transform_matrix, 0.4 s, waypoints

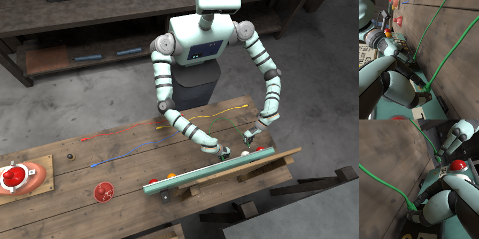R 665 -60 58, 37 1 -93, 5 100 3, 5, tips 14 27 105, 13 50 105, 6 38 52. L 634 93 88, 50 -3 -86, 1 100 -3, 4, tips 12 -25 104, 14 -46 105, 6 -37 56. Base. Camera 817 -450 1128, -37 20 -91, 32 95 8
right matrix: -0.930 0.047 0.366 0.665 0.056 0.998 0.014 -0.060 -0.364 0.033 -0.931 0.058; gripper: 0.005; thumb: 0.014 0.027 0.105; index: 0.013 0.050 0.105; middle: 0.006 0.038 0.052
left matrix: -0.864 0.009 0.504 0.634 -0.009 0.999 -0.033 0.093 -0.504 -0.033 -0.863 0.088; gripper: 0.004; thumb: 0.012 -0.025 0.104; index: 0.014 -0.046 0.105; middle: 0.006 -0.037 0.056
base: 0.000 0.000 0.000

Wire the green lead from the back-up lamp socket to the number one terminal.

right matrix: -0.929 0.047 0.366 0.665 0.056 0.998 0.014 -0.060 -0.365 0.033 -0.931 0.058; gripper: 0.012; thumb: 0.013 0.022 0.105; index: 0.012 0.056 0.105; middle: 0.006 0.037 0.060
left gripper: 0.000; thumb: 0.014 -0.030 0.103; index: 0.014 -0.041 0.104
